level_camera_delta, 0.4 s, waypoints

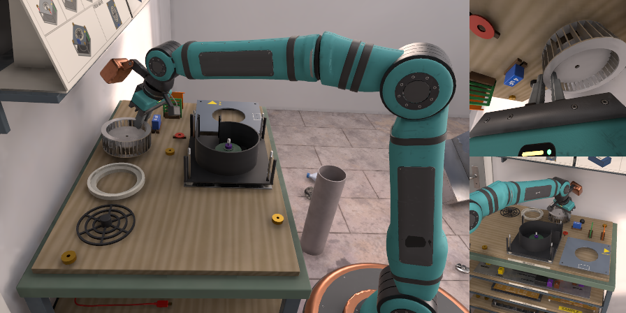R -237 490 869, -41 89 19, -46 -2 -89, 12. Camera 560, 4 56 83, 100 -7 0

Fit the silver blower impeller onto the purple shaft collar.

R555459504501487527495
